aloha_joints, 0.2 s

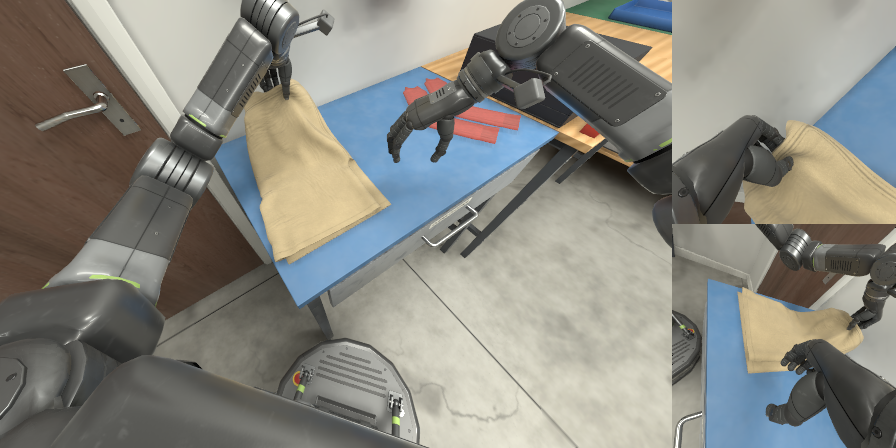R joints 99 23 -76 71 114 -80 -51, 549 -32 285, 0 0 -100, -15 99 0, 62, tips 15 8 124, 21 85 125, 4 85 126, -13 86 122, -28 88 109. L joints 83 29 -43 74 21 -99 53, 688 314 311, 11 8 -99, -80 -59 -14, 3, tips 17 -42 122, 20 -62 126, 4 -59 125, -13 -55 122, -28 -56 109. Torso joints 191. Base. Head 15 48. Camera 144 21 604, 52 17 -83, 26 -97 -4
[1.449, 0.508, -0.756, 1.299, 0.368, -1.720, 0.926, 0.03, 0.017, -0.042, 0.122, 0.020, -0.062, 0.126, 0.004, -0.059, 0.125, -0.013, -0.055, 0.122, -0.028, -0.056, 0.109, 1.728, 0.409, -1.327, 1.239, 1.996, -1.392, -0.888, 0.65, 0.015, 0.008, 0.124, 0.021, 0.085, 0.125, 0.004, 0.085, 0.126, -0.013, 0.086, 0.122, -0.028, 0.088, 0.109, 0.191, 0.000, 0.000, 0.000, 0.262, 0.838]

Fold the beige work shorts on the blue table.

[1.469, 0.524, -0.769, 1.382, 0.382, -1.760, 0.938, 0.00, 0.019, -0.067, 0.109, 0.020, -0.042, 0.118, 0.004, -0.051, 0.122, -0.013, -0.054, 0.122, -0.028, -0.056, 0.109, 1.729, 0.409, -1.328, 1.239, 1.995, -1.392, -0.888, 0.65, 0.015, 0.008, 0.124, 0.021, 0.085, 0.125, 0.004, 0.086, 0.126, -0.013, 0.086, 0.122, -0.028, 0.088, 0.109, 0.191, 0.000, 0.000, 0.000, 0.262, 0.837]
